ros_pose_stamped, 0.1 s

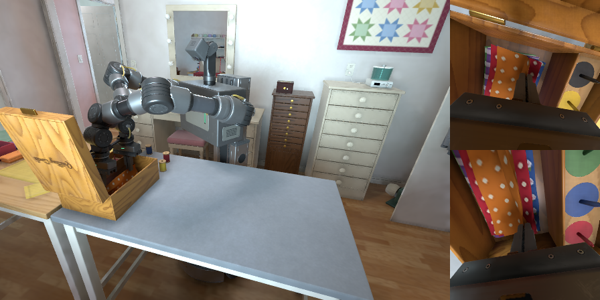R 499 -4 71, 3 2 -100, 57 -82 0, 2. L 639 94 71, 15 10 -98, 57 -82 0, 2. Base. Camera 750 945 590, -59 -68 -42, -77 64 3
right_pose: {position: {x: 0.4987, y: -0.0043, z: 0.0708}, orientation: {x: -0.954, y: -0.301, z: -0.016, w: 0.005}}
right_gripper: {position: 0.0020}
left_pose: {position: {x: 0.6390, y: 0.0944, z: 0.0706}, orientation: {x: -0.950, y: -0.299, z: -0.085, w: 0.026}}
left_gripper: {position: 0.0019}
base: {forward: 0.0000, left: 0.0000, turn_left: 0.000}

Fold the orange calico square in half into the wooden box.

right_pose: {position: {x: 0.5051, y: -0.0128, z: 0.0591}, orientation: {x: -0.954, y: -0.300, z: -0.017, w: 0.005}}
right_gripper: {position: 0.0000}
left_pose: {position: {x: 0.6452, y: 0.0864, z: 0.0590}, orientation: {x: -0.950, y: -0.299, z: -0.087, w: 0.026}}
left_gripper: {position: 0.0000}
base: {forward: 0.0001, left: 0.0000, turn_left: 0.000}
